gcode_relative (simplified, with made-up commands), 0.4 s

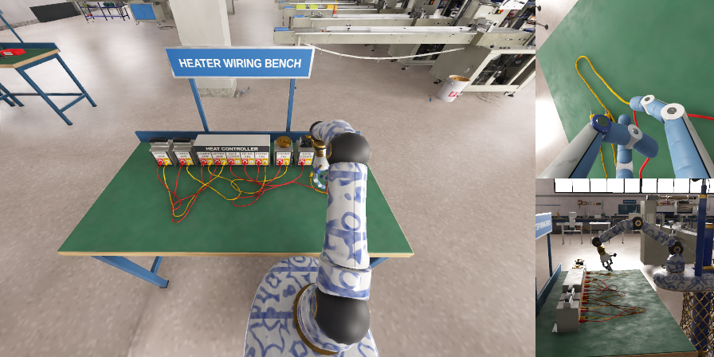R 532 -120 80, -42 -26 -87, 74 46 -49, 26, tips 0 29 102, 15 8 146, -15 9 146. Base. Head 0 49. Camera 18 151 711, 66 0 -75, 0 -100 0

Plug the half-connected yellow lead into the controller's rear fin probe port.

G91 G1 X10.9 Y17.1 Z0.1 A0.3 B0.5 C35.5 S26.1
